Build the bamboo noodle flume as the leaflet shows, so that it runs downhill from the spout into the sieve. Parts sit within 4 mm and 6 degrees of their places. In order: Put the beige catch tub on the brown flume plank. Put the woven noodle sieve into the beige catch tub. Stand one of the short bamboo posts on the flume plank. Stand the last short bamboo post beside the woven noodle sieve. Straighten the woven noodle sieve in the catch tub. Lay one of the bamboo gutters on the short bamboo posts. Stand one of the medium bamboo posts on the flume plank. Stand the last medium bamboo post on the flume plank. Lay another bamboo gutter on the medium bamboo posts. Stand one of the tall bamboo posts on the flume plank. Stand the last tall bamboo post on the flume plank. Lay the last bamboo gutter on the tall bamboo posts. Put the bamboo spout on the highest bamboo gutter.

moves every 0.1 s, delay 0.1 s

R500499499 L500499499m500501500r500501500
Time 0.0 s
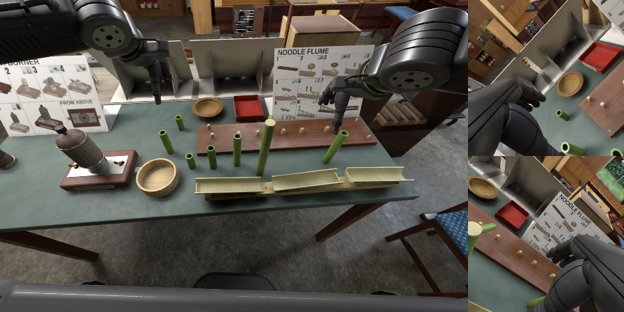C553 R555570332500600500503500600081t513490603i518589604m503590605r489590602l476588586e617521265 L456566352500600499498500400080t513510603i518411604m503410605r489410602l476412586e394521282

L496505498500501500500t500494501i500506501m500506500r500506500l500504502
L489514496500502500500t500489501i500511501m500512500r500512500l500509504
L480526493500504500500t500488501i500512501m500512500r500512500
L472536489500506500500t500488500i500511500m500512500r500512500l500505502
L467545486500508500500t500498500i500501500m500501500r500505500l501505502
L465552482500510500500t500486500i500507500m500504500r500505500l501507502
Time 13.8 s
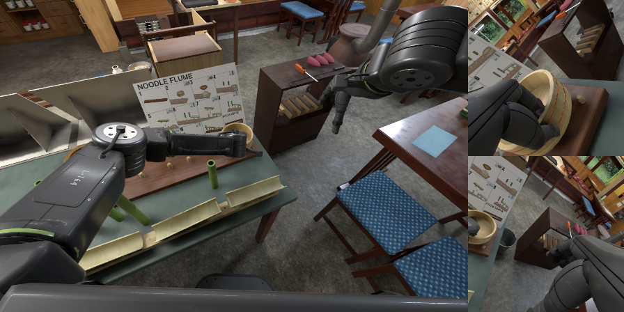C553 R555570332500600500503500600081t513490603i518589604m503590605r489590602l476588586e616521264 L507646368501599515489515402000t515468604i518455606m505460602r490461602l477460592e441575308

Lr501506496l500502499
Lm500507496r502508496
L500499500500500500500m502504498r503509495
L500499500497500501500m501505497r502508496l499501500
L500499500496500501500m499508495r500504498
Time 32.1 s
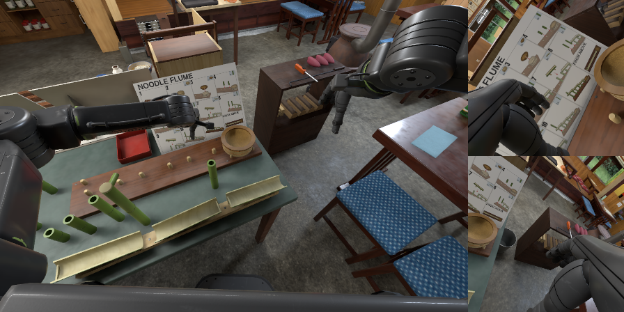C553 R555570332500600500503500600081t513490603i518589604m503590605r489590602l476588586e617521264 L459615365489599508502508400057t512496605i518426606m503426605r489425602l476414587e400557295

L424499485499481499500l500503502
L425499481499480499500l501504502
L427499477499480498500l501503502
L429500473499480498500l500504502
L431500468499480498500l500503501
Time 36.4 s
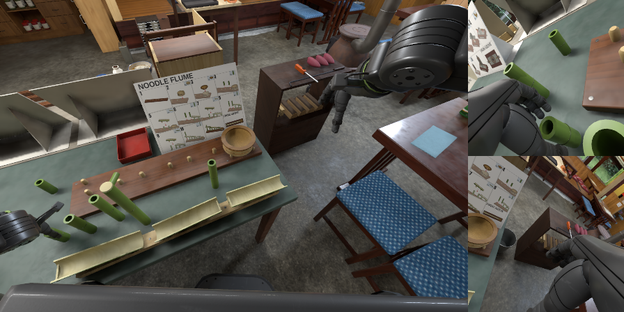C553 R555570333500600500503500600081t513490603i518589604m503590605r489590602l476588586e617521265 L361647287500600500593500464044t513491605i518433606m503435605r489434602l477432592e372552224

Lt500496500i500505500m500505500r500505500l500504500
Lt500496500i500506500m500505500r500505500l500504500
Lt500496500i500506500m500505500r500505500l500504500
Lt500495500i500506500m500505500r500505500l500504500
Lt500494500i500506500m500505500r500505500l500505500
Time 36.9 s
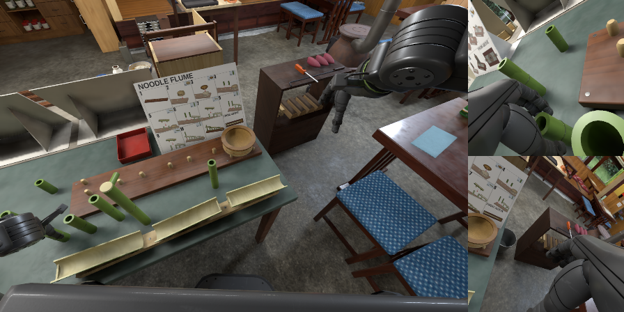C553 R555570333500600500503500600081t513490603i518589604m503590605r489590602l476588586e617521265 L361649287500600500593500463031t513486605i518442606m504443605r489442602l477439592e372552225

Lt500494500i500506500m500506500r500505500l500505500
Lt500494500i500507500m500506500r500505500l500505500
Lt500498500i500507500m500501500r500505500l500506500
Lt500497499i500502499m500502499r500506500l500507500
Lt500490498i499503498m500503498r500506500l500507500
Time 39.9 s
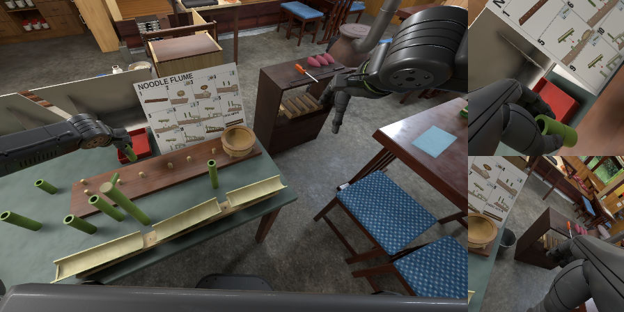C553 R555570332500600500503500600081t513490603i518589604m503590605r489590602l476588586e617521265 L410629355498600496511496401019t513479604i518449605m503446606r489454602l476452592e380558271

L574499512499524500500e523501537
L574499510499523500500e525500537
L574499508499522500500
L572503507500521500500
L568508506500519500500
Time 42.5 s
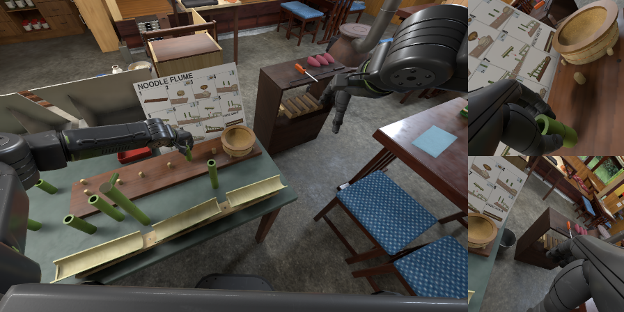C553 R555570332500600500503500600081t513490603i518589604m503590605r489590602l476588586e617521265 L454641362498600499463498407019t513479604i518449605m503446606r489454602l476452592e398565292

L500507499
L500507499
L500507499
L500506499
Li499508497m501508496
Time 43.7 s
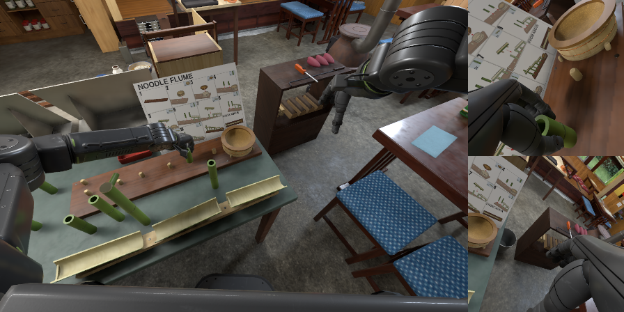C553 R555570332500600500503500600081t513490603i518589604m503590605r489590602l476588586e617521265 L454644362498600499463498407022t513481605i518447606m504445605r489453602l476451592e399567292

L498478499t500502500i500497500m500497500r500496500l500496500
L491466499500498500500t500507500i500489500m500491500r500489500l500491500
L481461499500496500500t500511500i500485500m500487500r500479500l499483500
L463468499500494500500t500514500i500482500m500484500r500481500l499477499
L447480500500492500500t500509500l501485500e477485479
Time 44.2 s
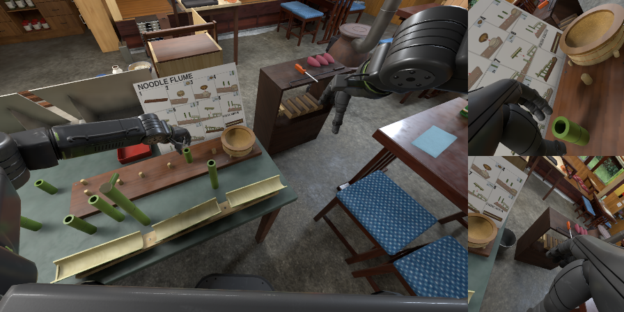C553 R555570332500600500503500600081t513490603i518589604m503590605r489590602l476588586e617521264 L449633362498600499466498406047t513492605i518432606m503431606r489434603l475433592e394562289

L435492500500491500500r500491500e476489475
L430499500500489500500l502499500e479494476
L428502500500488500500l501498499e481497476
L428503499500488500500e483497477
L428504497500488500500
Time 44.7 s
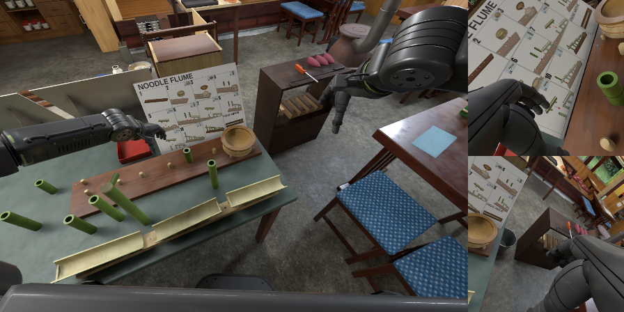C553 R555570332500600500503500600081t513490603i518589604m503590605r489590602l476588586e617521265 L423632362499600498480498402058t513496605i518426606m503426605r489425603l478426592e385559279

L428504495501487500500
L428504492501487500500l499497499
L429504490501486500500
L429504486500486501500
L430504483500486501500
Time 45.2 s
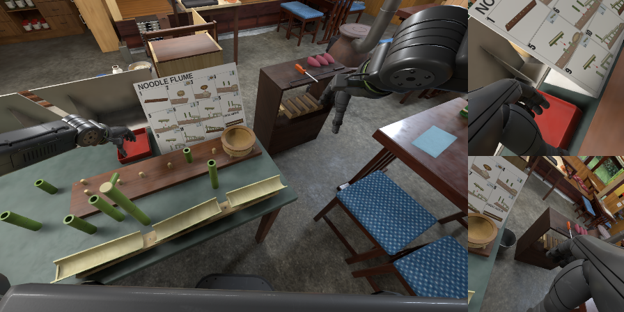C553 R555570332500600500503500600081t513490603i518589604m503590605r489590602l476588586e617521265 L395634360500600499498499400058t513496605i518426606m503426605r489425603l477426592e380559270

L431504480500487500500
L432504478501487500500
L433504475501487500500e492497482
L433504473501487501500
L434504470500487501500
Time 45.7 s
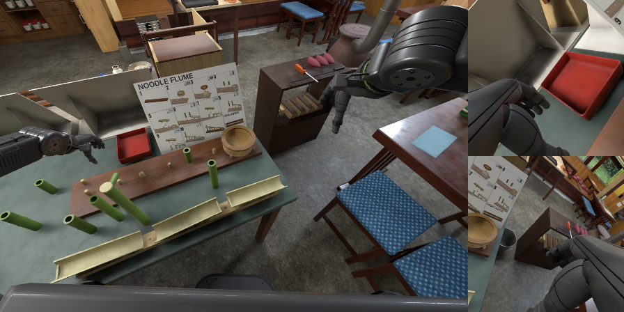C553 R555570332500600500503500600081t513490603i518589604m503590605r489590602l476588586e617521265 L368636351500600500515500401058t513496605i518426606m503426605r489425603l477426592e376558262

L435503469500487501500
L436503467500487500500
L437503466501488500500
L439503466501489500500
L441503467501490501500
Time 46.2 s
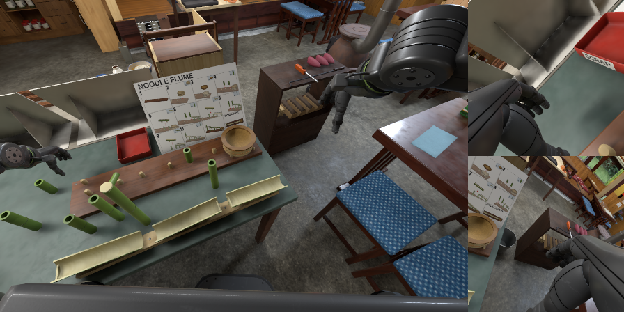C553 R555570332500600500503500600081t513490603i518589604m503590605r489590602l476588586e617521265 L343638339501600500532500405058t513496605i518426606m503426605r489425603l477426592e374559256

L447502470500491501500
L456502475500493501500
L471501483
L485500490
hold
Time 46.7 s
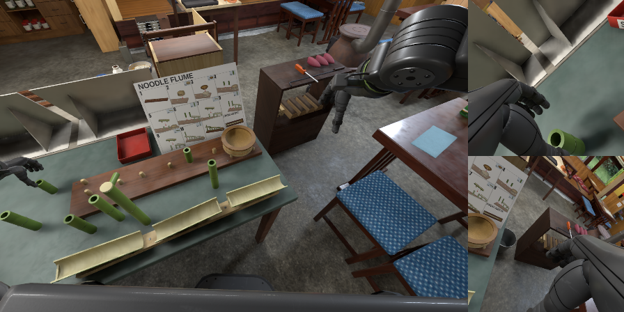C553 R555570332500600500503500600081t513490603i518589604m503590605r489590602l476588586e617521265 L327639330500600500540500408058t513496605i518426606m503426605r489425603l477426592e375561255

hold
hold
hold
L500505497t500497500i499503500m500505500r500504500l500503500
L499512496l500503500
L499520495t500497500m500505500r500504499l499502500
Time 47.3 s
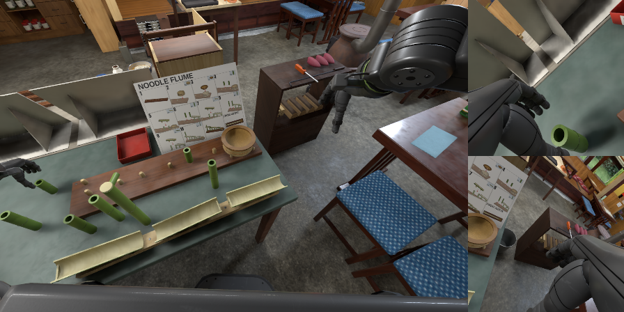C553 R555570332500600500503500600081t513490603i518589604m503590605r489590602l476588586e617521265 L326640329500600500540500408053t513495605i517428606m503429606r489428603l478430593e375562255

L500524497t500497500i500503500m500505500r500504499l499499499
L500523498t500497500m500505500r500505500l499498498
L501520499t500496500i500503500m500505500r500505500l499497498
L501513499i500504500m500506500r500505500l500494498
Lt500496500i500504500m500506500r500505500l500494499
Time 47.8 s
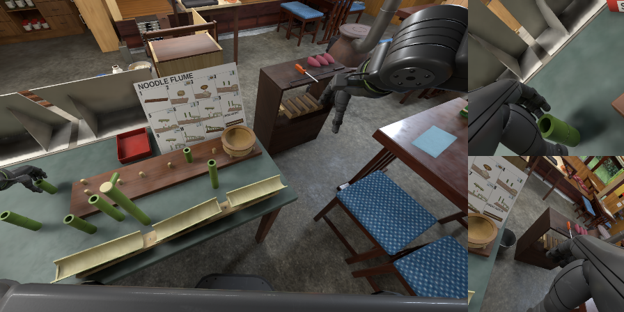C553 R555570332500600500503500600081t513490603i518589604m503590605r489590602l476588586e617521265 L326649329500600500540500408043t513490605i517432606m503436606r489434602l477428592e377568259

Lt500496500i500505500m500506500r500505500
Lt500496500i500505500m500506500r500505500
Lt500495500i500506500m500506500r500505500
Lt500495500i500507500m500506500r500505500
Lt500495500i500507500m500506500r500505500
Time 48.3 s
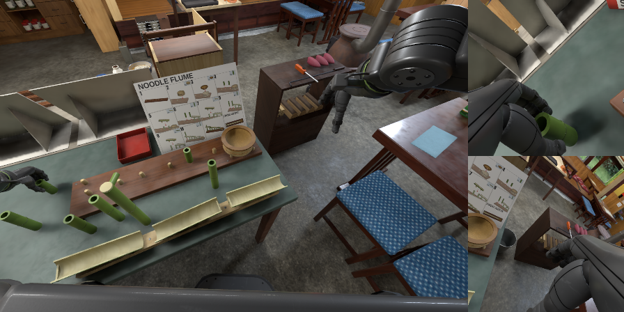C553 R555570332500600500503500600081t513490603i518589604m503590605r489590602l476588586e617521265 L326649329500600500540500408027t513483605i517441606m504447606r490443602l477425591e377568259

Lt500495500i500507500m500506500r500505500
Lt500499499i500507499m500501499r500505500
Li500507500r500505500
Lr500505500
Lt500492499i500502499m500504499r500506500l500501500
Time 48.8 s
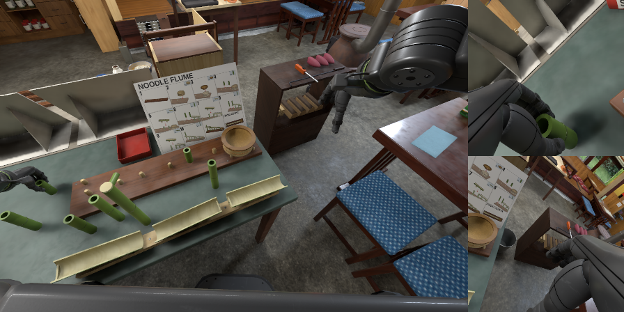C553 R555570332500600500503500600081t513490603i518589604m503590605r489590602l476588586e617521265 L326649329500600500540500408023t513484604i517449606m503448605r490450602l477425591e377568259

Lt501486498i500504498m500505499
Lt501490499i500502499m500504500l500501500
Lt500490499i500504499m500504499l500501500
Lt500490498i500505498m500505498
L501497499t500489498i500506498m500506498l500502500
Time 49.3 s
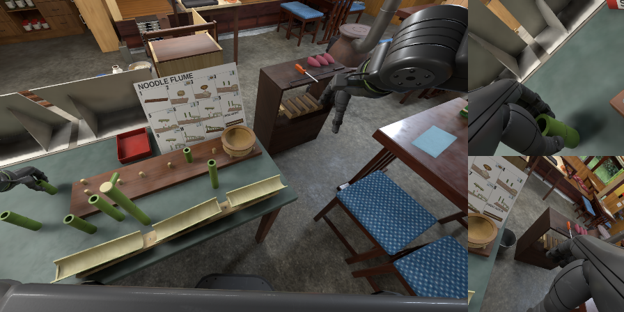C553 R555570332500600500503500600081t513490603i518589604m503590605r489590602l476588586e617521265 L326649329500600500540500408020t513481605i518448606m503448606r490454602l477427591e377568259

L501487499
L503474500500501500500t500488497
L507459502500502500500m501506497l500501500
L515450506501503500500l500501500
L527447512501504500500t500487497i499506498m501507497l500502500
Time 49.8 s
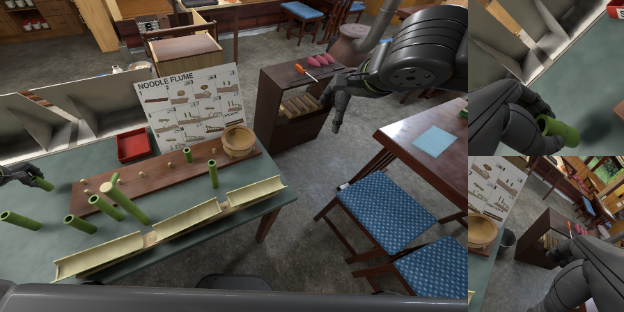C553 R555570332500600500503500600081t513490603i518589604m503590605r489590602l476588586e617521265 L328639330500600500538500408020t513481604i518448605m503448606r490454602l477429592e375561255

L538449519501505500500t500486497i499507498
L548456525500505500500t500485496
L555464529500505500500l500502500
L561474532500506500500
L563482533501506499500e502496513
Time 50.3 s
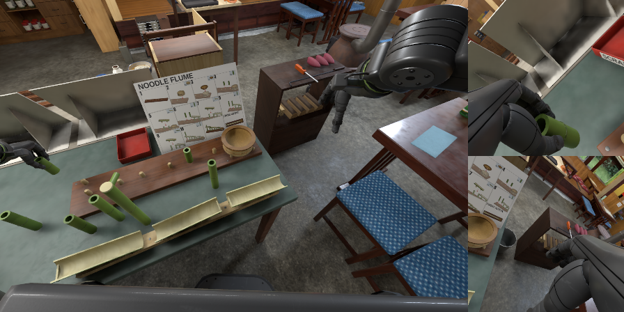C553 R555570332500600500503500600081t513490603i518589604m503590605r489590602l476588586e617521265 L346624340500600500532500405019t513480604i518448606m503448606r490454602l477432592e373555250

L565489534501506499500e503497521
L566493533501506499500m501508496l500502500
L567496532500507500500
L568497531500507500500
L568498529500507500500
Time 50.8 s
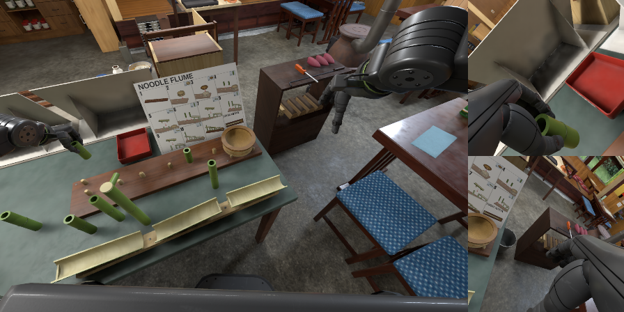C553 R555570332500600500503500600081t513490603i518589604m503590605r489590602l476588586e617521265 L371621353500600500524500403019t513480604i518448606m504448606r490454602l477434592e375555258

L569498528501507499500l500502500
L570499525501507499500
L571499523501507499500
L571499521501507499500e517502534
L572499519501507499500l500502500e519502534
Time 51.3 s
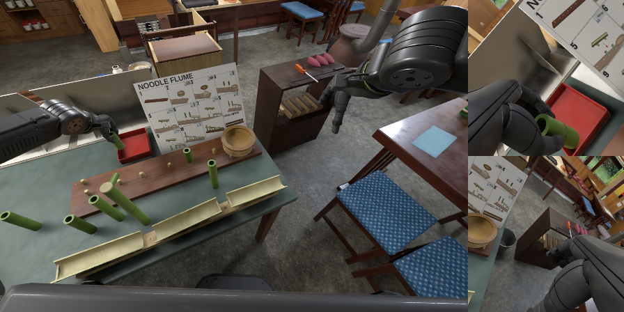C553 R555570332500600500503500600081t513490603i518589604m503590605r489590602l476588586e617521265 L398621363501600501515501401019t513480604i518448606m504448606r490454602l477436592e380556270

L573499516500508500500e521502535
L573499513500507500500e522502533
L573499511500507500500e524503533
L574498509501507499500m500509496l500502500e527504534
L573498507501507499500e528504532
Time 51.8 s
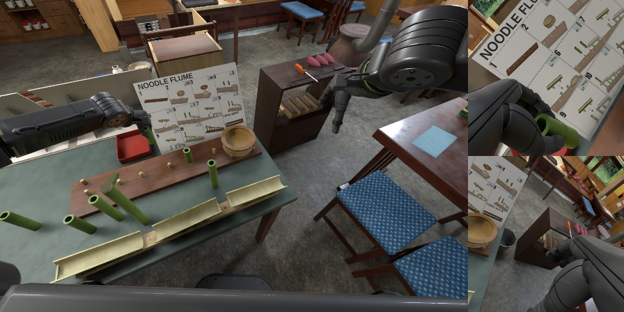C553 R555570332500600500503500600081t513490603i518589604m503590605r489590602l476588586e617521265 L426621369501600501505501400019t513480604i518448606m504448606r490454602l477438592e388557283

L574499506501507499500e531505532
L574500505500506499500e535506533
L574501504500506500500e538506533
L574504503500506500500e541507532
L572508503501506500500e544510530
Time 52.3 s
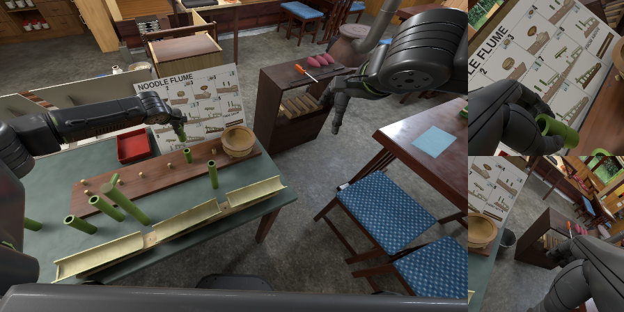C553 R555570332500600500503500600081t513490603i518589604m503590605r489590602l476588586e617521265 L455622372502600501496501400019t513480604i518448606m503448605r490454602l476439592e401559296

L567517503501505499500e544514526
L560527502500505499500e544517522
L545535501500504499500
L530536500500504499500
L516527500
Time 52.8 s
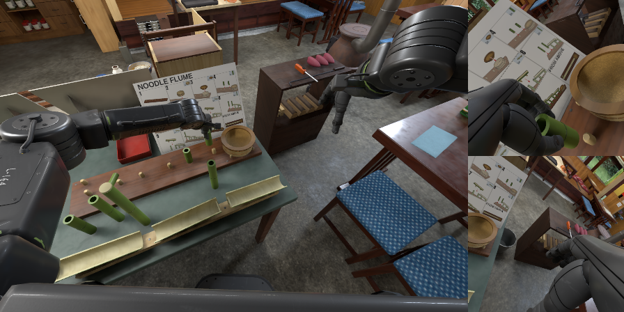C553 R555570332500600500503500600081t513490603i518589604m503590605r489590602l476588586e616521264 L478633373502600500489500401019t513480604i518448606m503448605r490454602l476439592e416565304

L506516499
L501506499501500500500
hold
hold
hold
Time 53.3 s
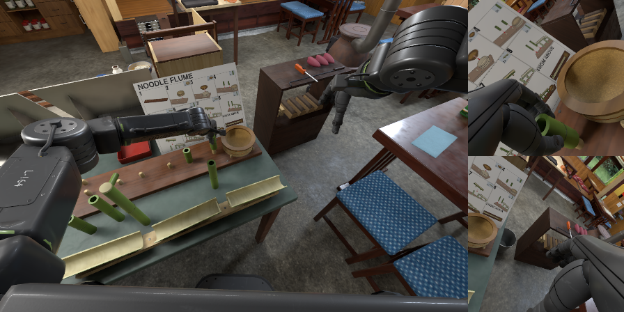C553 R555570332500600500503500600081t513490603i518589604m503590605r489590602l476588586e617521264 L479636374502600501489501401019t513480604i518448606m503448605r490454602l476439592e419568304

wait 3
L498499498
hold
hold
Lt500486497m500510495l500501500
hold
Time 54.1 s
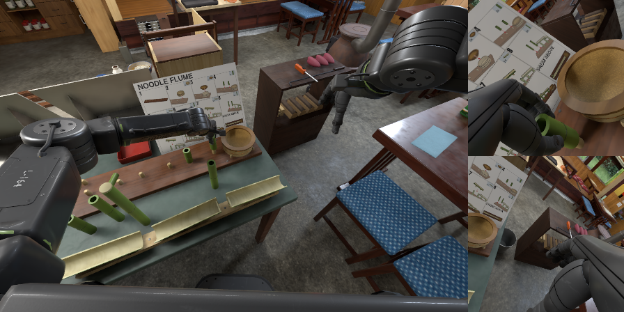C553 R555570332500600500503500600081t513490603i518589604m503590605r489590602l476588586e617521264 L478636373502600501489501401019t513480604i518448606m503448605r490454602l476439592e418568304

hold
L500499499500500501500
L501499499500500502500
L501500499500500503500
L501502499
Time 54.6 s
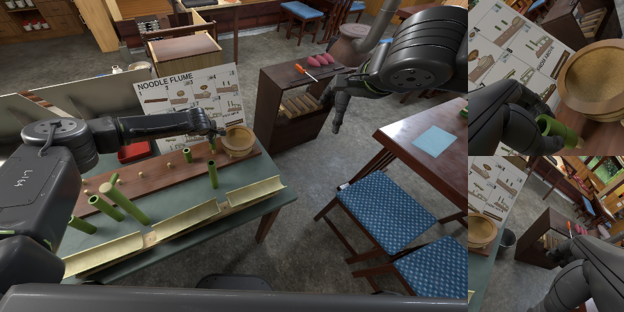C553 R555570332500600500503500600081t513490603i518589604m503590605r489590602l476588586e617521264 L479636373500600501489501401019t513481605i518449605m502449605r490454602l476440592e419568305

L500504499
L499506499
L499507499
L499507499
L499507499
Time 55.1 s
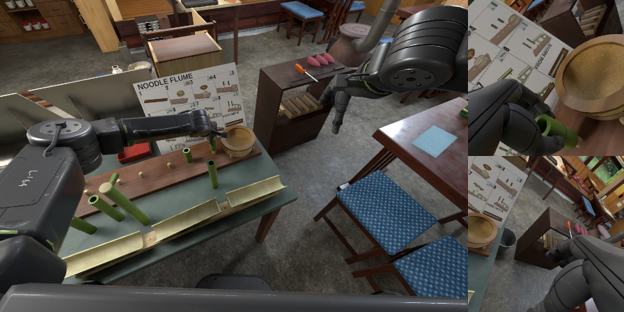C553 R555570332500600500503500600081t513490603i518589604m503590605r489590602l476588586e617521264 L479639373500600501489501401019t513481605i518449605m502449605r490454602l476440592e420569305

L500507498
L500507498
L500507499
L499507499
L499507499
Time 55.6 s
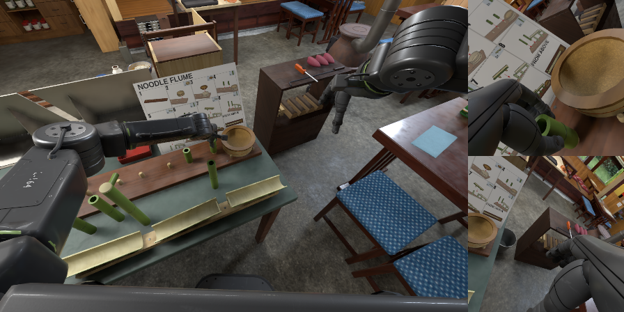C553 R555570332500600500503500600081t513490603i518589604m503590605r489590602l476588586e617521264 L479641373500600501489501401019t513481605i518449605m502449605r490454602l476440592e421571305

L499507499
L500507499
L500506499
hold
hold
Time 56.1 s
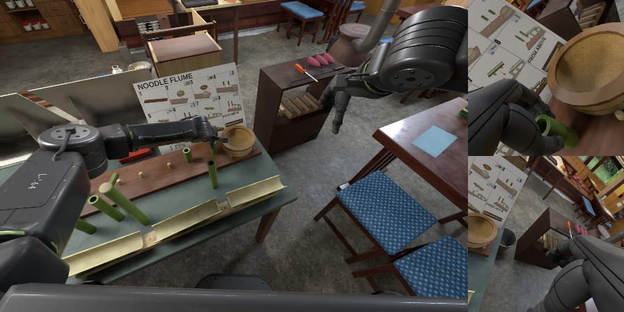C553 R555570332500600500503500600081t513490603i518589604m503590605r489590602l476588586e617521264 L479644373500600501489501401019t513481605i518449605m502449605r490454602l476440592e422573304

L499500499t499485497l501501500
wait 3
Lt499489497i500505498m501506497
L499499499t500496499i500502499m501502499
L499498499t500501500i500499500m500499500l500499500
L499496499t500501500i500498500r500498500l500498500
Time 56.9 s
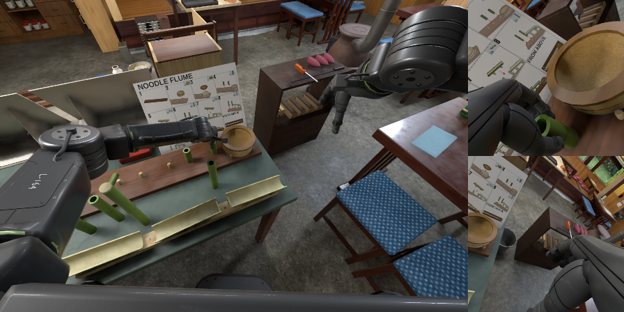C553 R555570332500600500503500600081t513490603i518589604m503590605r489590602l476588586e617521264 L479644373500600501489501401021t513482605i518448605m503448605r490454602l477441592e422573304

L500487499t500502500i500498500m499498500r500497500l500497500
L502477498500501500500t500502500i500497500m500498500r500496500l500497500e496486502
L512468496500504500500t500505500i500493500m500493500r500492500l500494500e500482505
L525467493500509500500t500508500i500487500m500487500r500483500l500491500e505483506
L541479490500514500500t500512500i500484500m501483500r500479500l500486499e518490509
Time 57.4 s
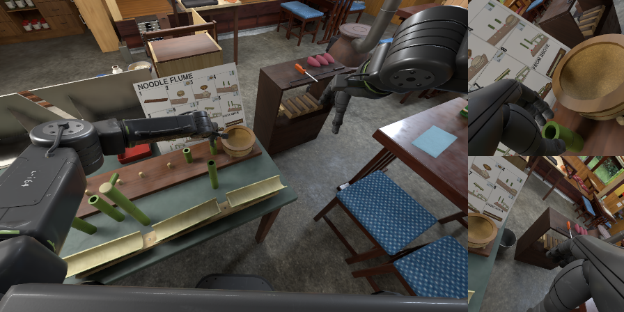C553 R555570332500600500503500600081t513490603i518589604m503590605r489590602l476588586e617521264 L482636373500600501486501401034t513488605i518440605m502441605r490445602l477433592e421568305

L553494488499518500500i500486500m501486500r500483500e526498508
L555506487499518500500t500504500r500489500l500495499e534506509
L549510488500515499500l500501500e530508506
L533508491500510499500l500502501
Ll500501501
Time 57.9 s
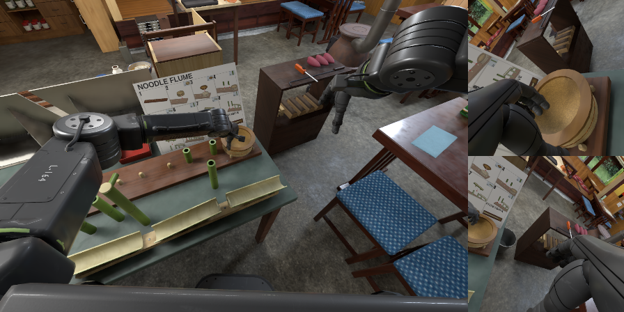C553 R555570332500600500503500600081t513490603i518589604m503590605r489590602l476588586e616521264 L500637369500600500465500406056t513495605i518426605m503427605r489426602l477424591e431569308

hold
hold
hold
hold
L500504498t500499500i500503500m500503500r500503500l500502500
L499508498t500496500i500505500m500505500r500505500l500505500
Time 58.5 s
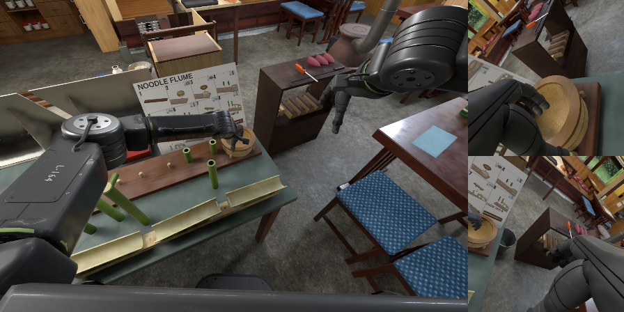C553 R555570332500600500503500600081t513490603i518589604m503590605r489590602l476588586e616521264 L502637368500600500463500407055t513495605i518427605m503427605r490426602l477425592e432569308

L499514498i500505500
L499517498i500505500m500505500r500505500l500504500
L499517498t500497500i500505500m500505500r500505500l500505500
L499514498t500497500i500505500m500505500r500505500l500505500
L499509499t500496500i500505500m500505500r500505500l500504500
